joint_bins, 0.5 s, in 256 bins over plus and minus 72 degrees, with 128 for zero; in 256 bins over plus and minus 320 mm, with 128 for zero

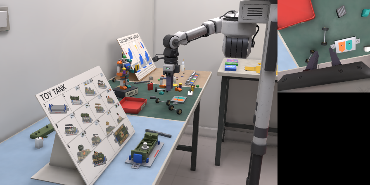R joints 88 102 -98 137 -88 75 46, 546 -117 96, 0 0 -100, 2 -100 0, 37. Torso joints 657. Base. Camera 167 1378 520, 33 -90 -28, -94 -34 1

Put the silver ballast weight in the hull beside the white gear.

143 127 126 105 132 128 89 85 128 128 128 128
